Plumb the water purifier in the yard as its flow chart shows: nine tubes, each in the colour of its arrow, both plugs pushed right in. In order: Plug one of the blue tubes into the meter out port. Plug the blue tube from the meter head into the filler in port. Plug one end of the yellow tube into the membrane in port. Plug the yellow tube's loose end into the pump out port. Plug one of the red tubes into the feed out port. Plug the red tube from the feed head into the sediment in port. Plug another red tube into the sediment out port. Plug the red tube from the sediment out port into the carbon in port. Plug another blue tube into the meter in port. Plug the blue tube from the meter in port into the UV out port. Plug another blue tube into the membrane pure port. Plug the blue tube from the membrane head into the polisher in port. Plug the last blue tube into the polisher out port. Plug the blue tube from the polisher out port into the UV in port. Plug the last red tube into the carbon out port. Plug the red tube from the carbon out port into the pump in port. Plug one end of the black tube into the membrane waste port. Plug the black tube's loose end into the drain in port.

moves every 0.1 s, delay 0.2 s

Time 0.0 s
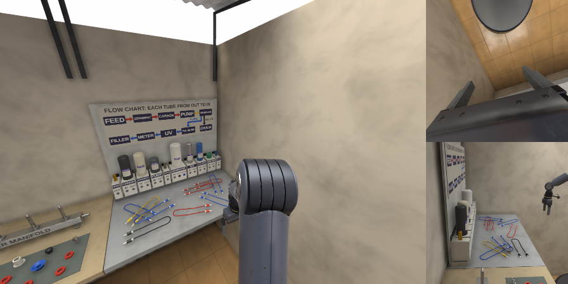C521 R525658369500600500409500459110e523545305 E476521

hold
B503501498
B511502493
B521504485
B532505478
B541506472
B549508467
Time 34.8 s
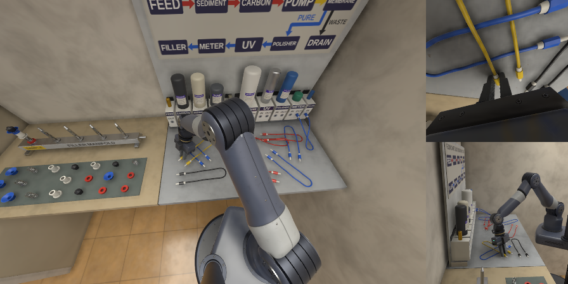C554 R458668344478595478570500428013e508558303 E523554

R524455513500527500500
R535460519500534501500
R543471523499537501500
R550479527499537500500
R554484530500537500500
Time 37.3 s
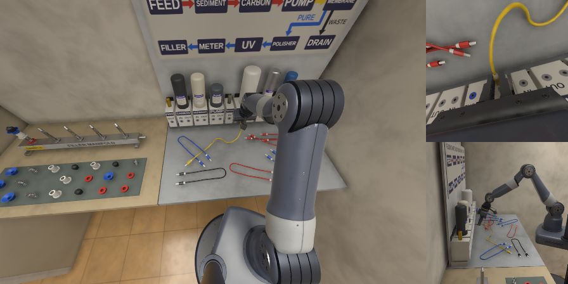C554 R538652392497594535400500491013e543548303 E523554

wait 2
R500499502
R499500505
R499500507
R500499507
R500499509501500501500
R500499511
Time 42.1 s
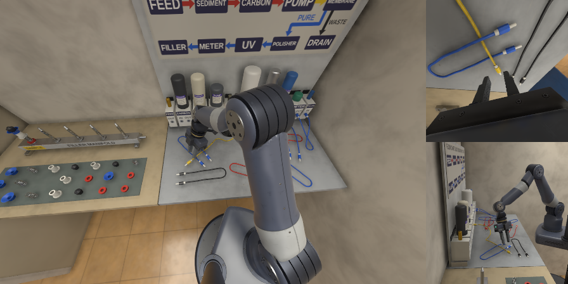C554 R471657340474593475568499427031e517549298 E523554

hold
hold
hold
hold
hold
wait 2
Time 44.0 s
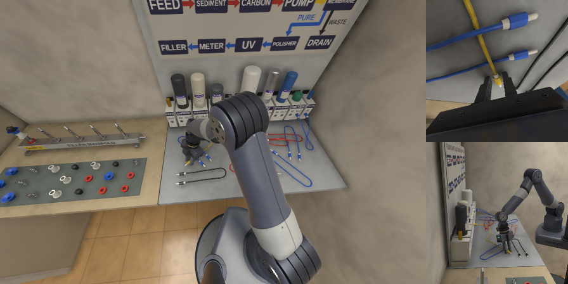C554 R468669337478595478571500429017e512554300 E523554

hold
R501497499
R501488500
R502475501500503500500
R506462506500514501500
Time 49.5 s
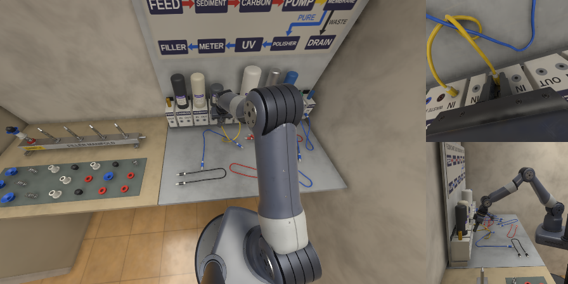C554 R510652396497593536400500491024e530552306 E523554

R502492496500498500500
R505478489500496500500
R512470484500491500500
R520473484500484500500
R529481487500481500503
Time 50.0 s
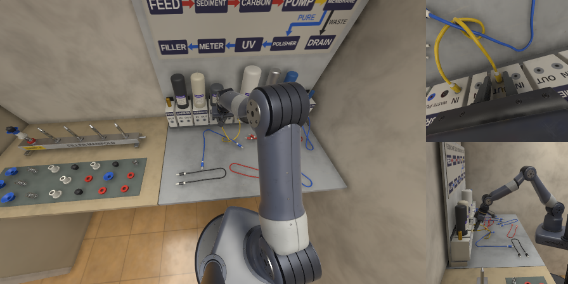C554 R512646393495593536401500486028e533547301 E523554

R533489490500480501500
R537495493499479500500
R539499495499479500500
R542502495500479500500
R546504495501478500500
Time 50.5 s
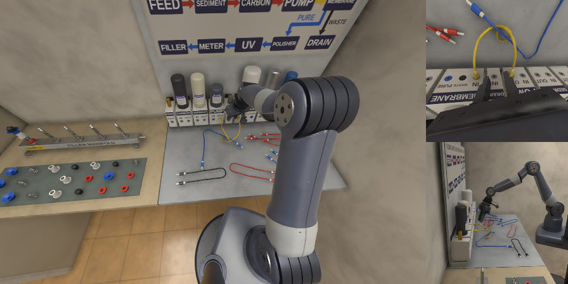C554 R528639388483593531413500452031e544542297 E523554

R549506496500477500500
R552509496500475500500
R555512496500473500500
R557514496501470500500
R555520496501468500500
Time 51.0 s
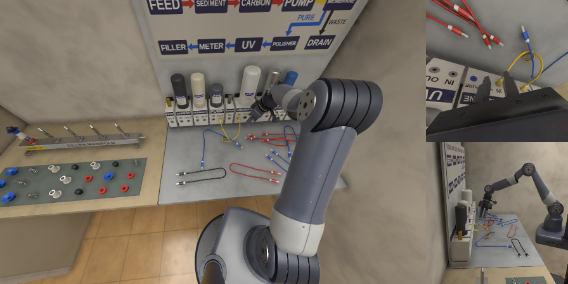C554 R555642386470593521442500419031e560548303 E523554

R550528497500466500500
R537532498500470500500
R518532498501480499500
R505523498501490499500
R500510498
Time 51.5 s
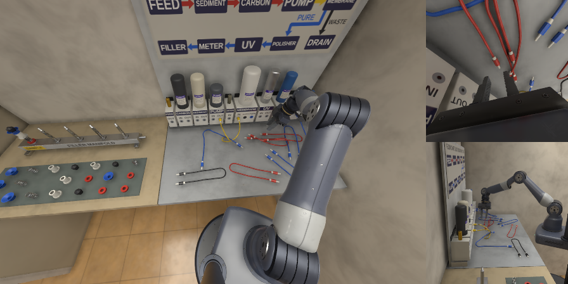C554 R580656385463593502494500400031e574566314 E523554

hold
R500499499500500500500
hold
hold
R496507499
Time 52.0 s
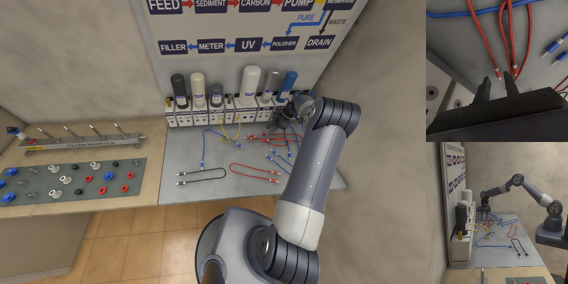C554 R580661385464593500500500400031e574568315 E523554

R493515498
R493515498
R496510499
R497508499
R497507499
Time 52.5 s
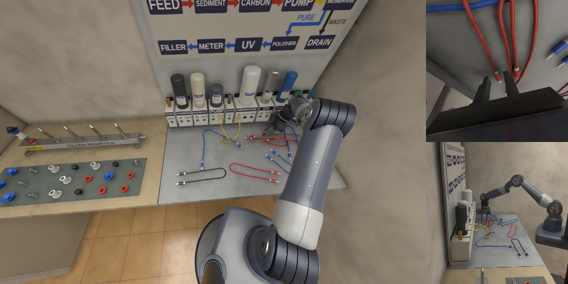C554 R578666385464593500500500400031e573569317 E523554

R498504499
R499501499500501500469
hold
hold
R500500497
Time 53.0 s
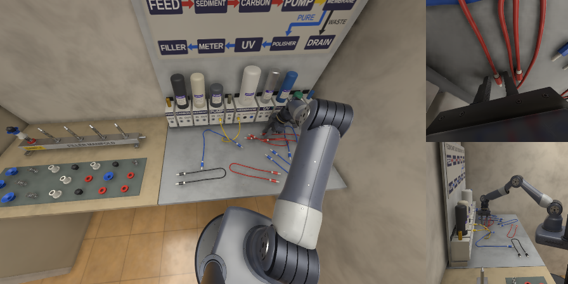C554 R577669385464593501499500400021e573570317 E523554

hold
hold
R500498498
R499488498
R496475499500502500500
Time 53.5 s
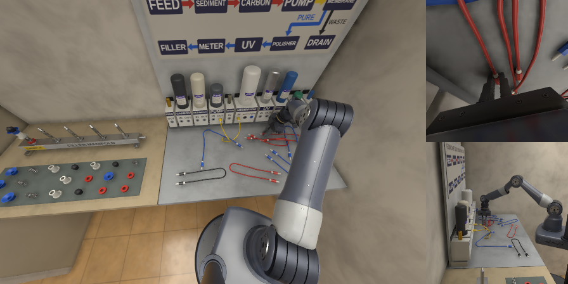C554 R577669385464593500499500400013e573570317 E523554

R484463500500508500500
R470458499500514500500
R456463498500518499500
R447472498500519500500
R442480498500518500500
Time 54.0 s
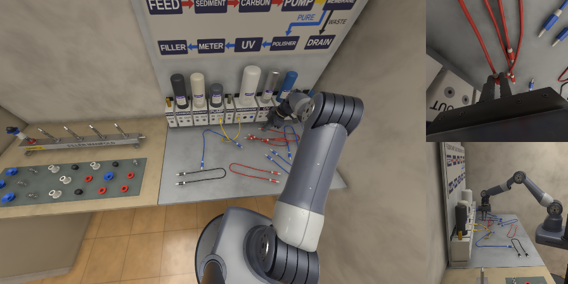C554 R567653384464593506484500401013e565556309 E523554

R442485497500517500500
R441488497500516500500
R441490498500515501500
R440491498500515501500
R440492497500515500500
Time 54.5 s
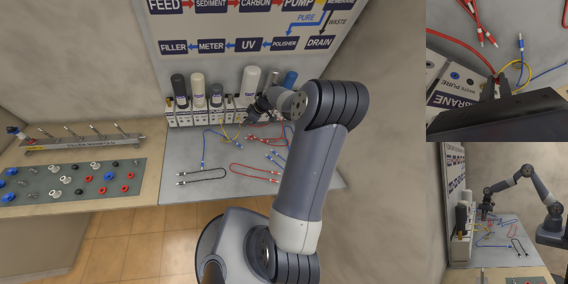C554 R535644384469593517453500412013e548546301 E523554

R440493497500515500500
R440495497500515500500
R442495498500515501500
R442496498500515501500
R444497498501515500500
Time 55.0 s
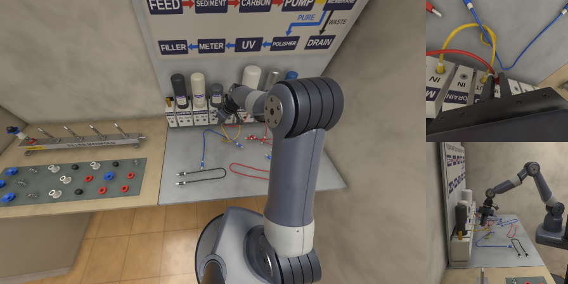C554 R502641383475593525430500429013e532544297 E523554

R444498498500515500500
R443498498500515501500
R444500499500516501500
R444502499500517500500
R444506499500519500500
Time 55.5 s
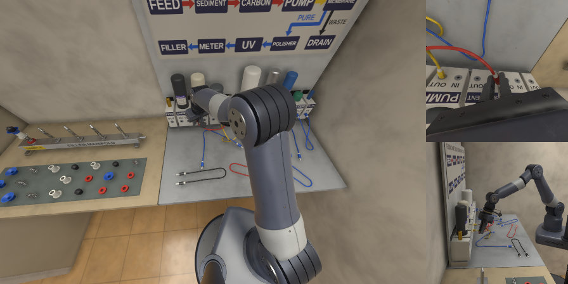C554 R470640382483593531413500451013e515550298 E523554

R447513501501521500500
R454519502501521501500
R472523503500515501500
R488522503500509501500
R497513502
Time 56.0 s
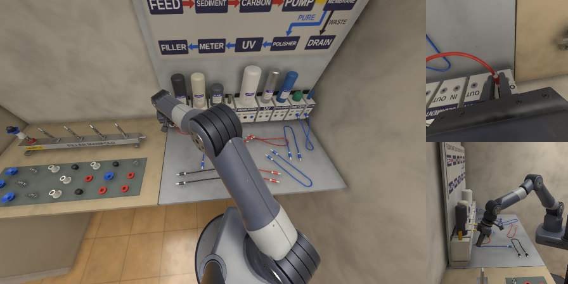C554 R443647383495593535401500486013e497567302 E523554

hold
hold
hold
hold
hold
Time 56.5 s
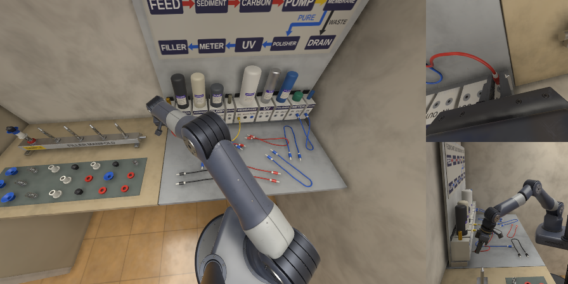C554 R441652384496593536400499491013e495569303 E523554

hold
hold
R502499503
R502499506
R501499507
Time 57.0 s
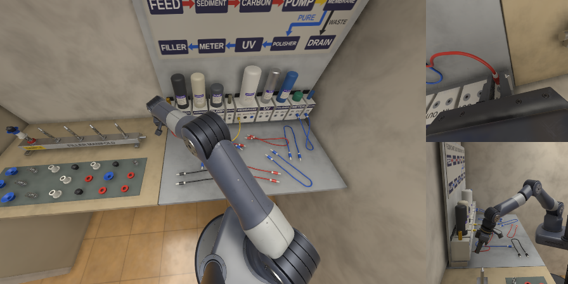C554 R441652384496593536400500491013e495570303 E523554

R500499507
R500498510501500500500
R500499512
R500499513
R500499513
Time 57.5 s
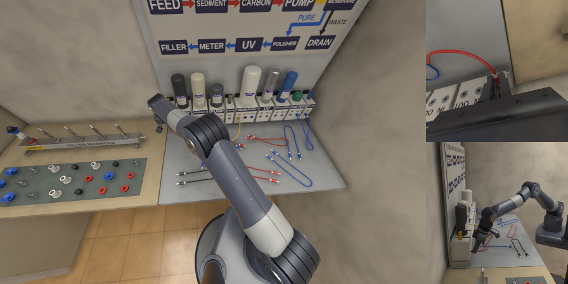C554 R441651389497593535400500491013e495574306 E523554

R500499514
R499500516504500501500
R499500518
R500500516
R500499517
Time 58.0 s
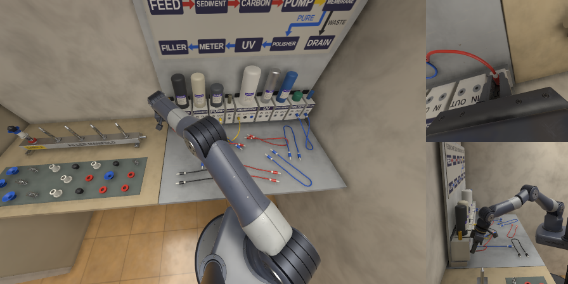C554 R440651392498594534400501491013e494579309 E523554

R500499516
R500499509504500501500
R501499503
R501499500503500501500
R502499499
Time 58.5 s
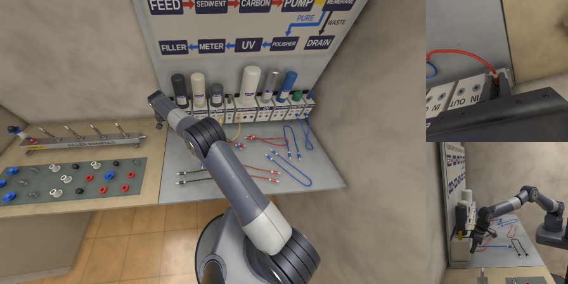C554 R440652392498594534400501491013e494577308 E523554

hold
hold
R502498499501500500515
hold
hold
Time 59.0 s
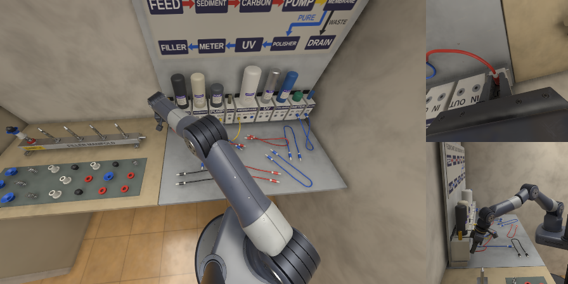C554 R440652391497593535400500491014e495576307 E523554

hold
R501497498500501500500
R504486492500504500500
R510473485500508500500
R525469480500519500500
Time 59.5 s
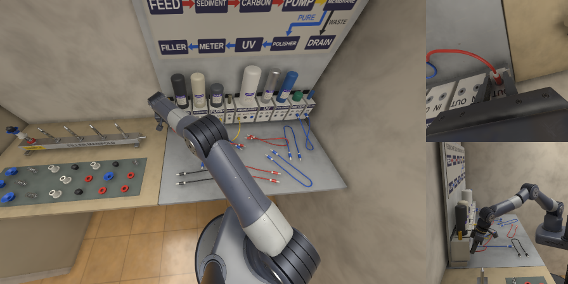C554 R441650390497593536400500492028e495573305 E523554

R543474478500530500503
R556484480500535500500
R564494483500536500500
R568501484500535499500
R568504485500532499500
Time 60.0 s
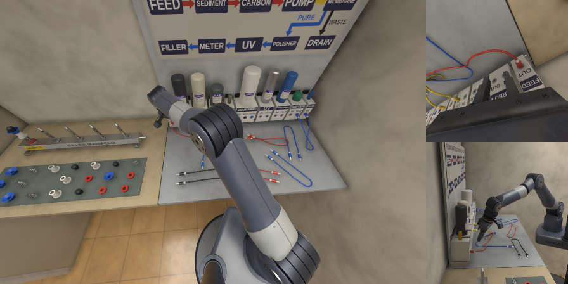C554 R461638380513593534408499538031e505556297 E523554

R567506486499531500500
R568508487499532500500
R567509488500532499500
R566511488500532499500
R565514488500533500500
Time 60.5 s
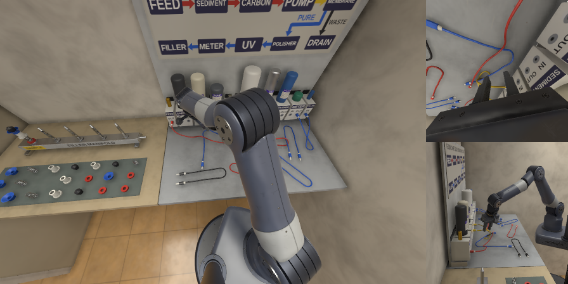C554 R498642373530593519447500585031e518548296 E523554

R563517488500534500500
R556521489500535500500
R547526490500533500500
R531528493499524499500
R516525496500515499500
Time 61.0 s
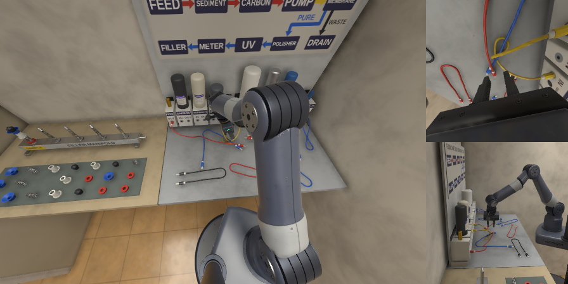C554 R530652367535594498508499600031e530549303 E523554

R505515498500507500500
hold
hold
hold
R509498496501499503493
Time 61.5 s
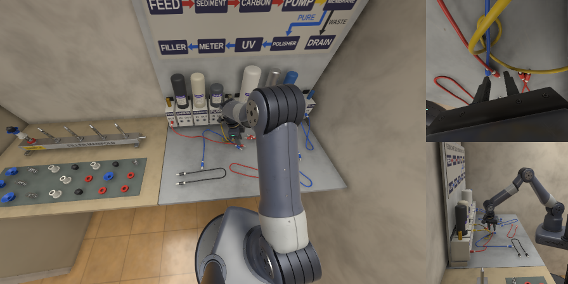C554 R537661366534593490528500596031e531553308 E523554

R517498493503499507500
R519501492504499513500
R515506493504499516500
R510512495503499512500
R505515497502499505506
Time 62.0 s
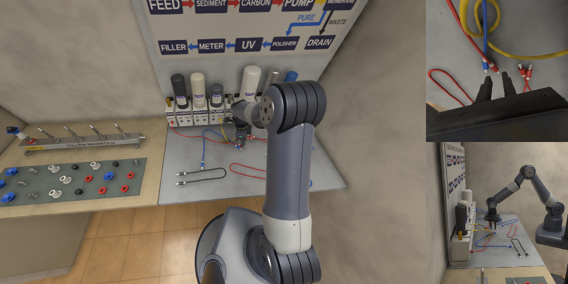C554 R544662363518598495526500597024e540548304 E523554

R500512499
R496506500
R492503501
R489501502
R487500502
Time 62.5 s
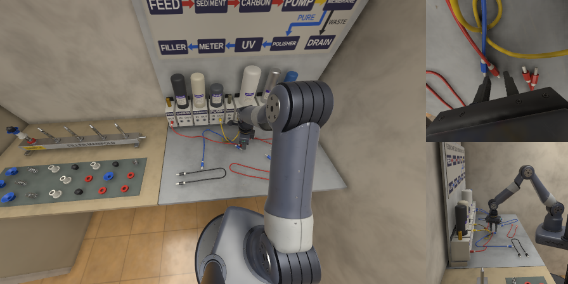C554 R543667363514599497525500597030e540550306 E523554

R488499501
R493499500
R498499500500500501470
hold
hold
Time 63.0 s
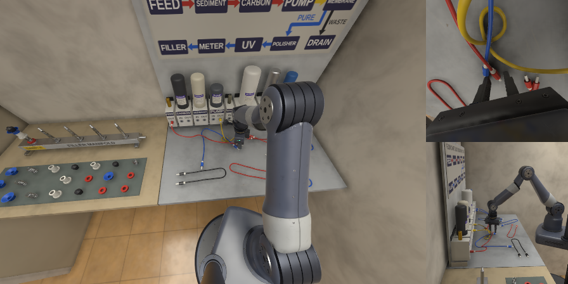C554 R538667364513599497525500597030e538551306 E523554

hold
hold
hold
hold
hold
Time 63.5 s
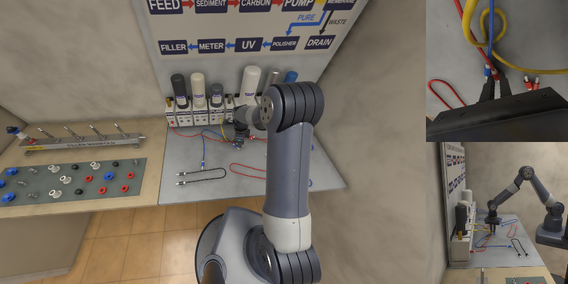C554 R538667364513599497525500597013e538551306 E523554

R500487499
R498473500500497499500
R491460502500487498500
R482455505500476496500
R472460508500469495500
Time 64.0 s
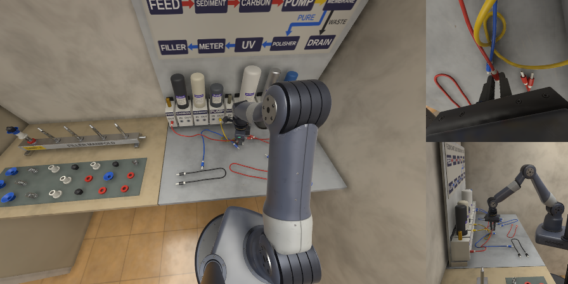C554 R536657364515599498516500599013e537546301 E523554

R464470510500466495500
R459479512501465495500
R455484513502465495500
R453489514503465495500
R453492514504465496500
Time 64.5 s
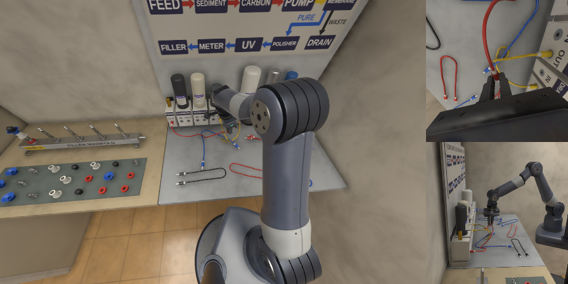C554 R515641371522597511454500589013e527543295 E523554

R453495514504464497500
R453497514505464497500
R456501514505464497500
R461505513505465498500
R467513513506466500500
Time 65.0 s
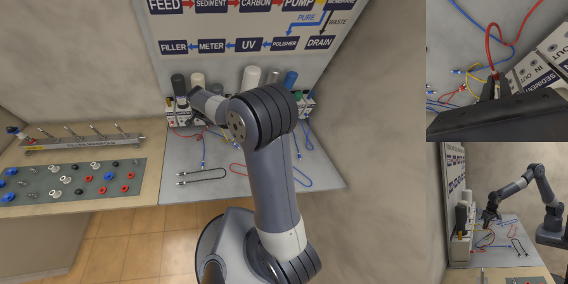C554 R490639379515593533408501540013e518546295 E523554

R474520512506468500500
R485524508504477500500
R494523505502487501500
R499514502
R501504500500499500500
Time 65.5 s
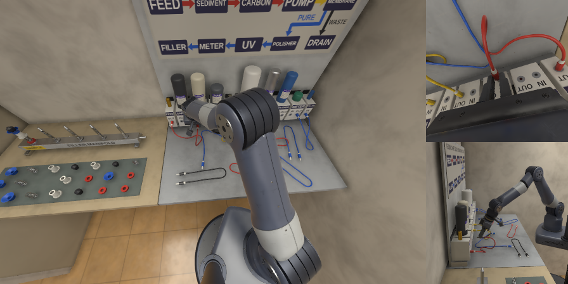C554 R478650385497590543400500492013e515551299 E523554

hold
hold
R501498510
R500496520
R500497517
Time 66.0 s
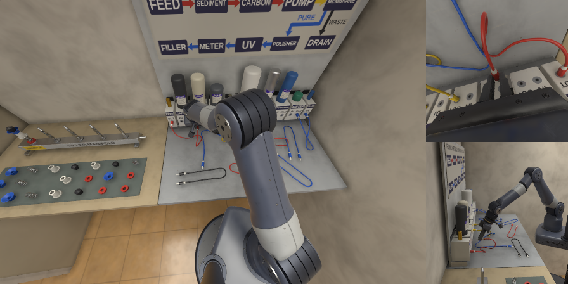C554 R477651387496590543400500491013e514552300 E523554

R500498508
R500498505
R500498506
R500499509
R500499511501500500500
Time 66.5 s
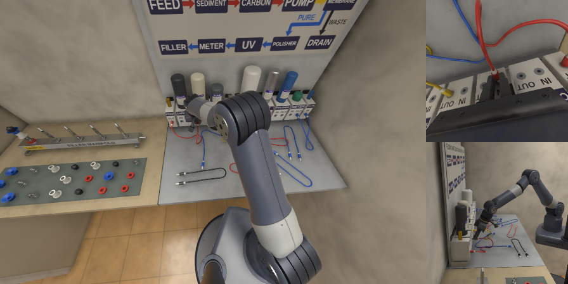C554 R477650393497590543400500491013e514556303 E523554

R500499509
R500499506
R501499504
R501499502
R501499501
